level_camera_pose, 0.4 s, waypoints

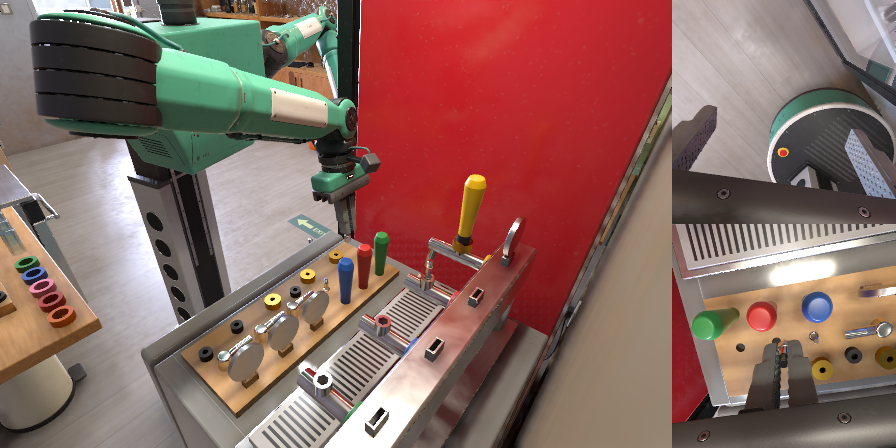R 21 407 615, 14 98 -13, -66 0 -75, 7. L 54 600 1249, 0 100 -1, 2 -1 -100, 110. Base. Camera 1431, 0 55 84, 100 1 0
R505602404514598487434500425007 L513650562500600499502499400110 B500500500

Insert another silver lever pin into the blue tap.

R510581374514598487434500425000
